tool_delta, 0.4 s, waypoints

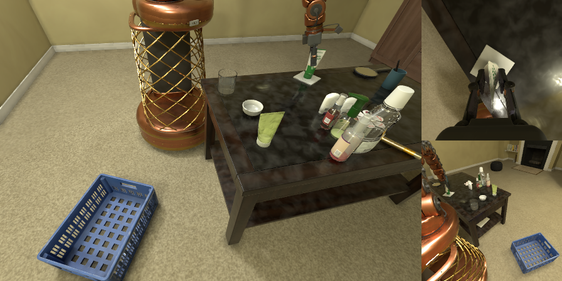R 501 394 927, 32 94 -8, -24 0 -97, 25. Camera 1034, 3 72 70, 100 -4 0

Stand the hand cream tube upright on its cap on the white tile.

R500500501499500500538
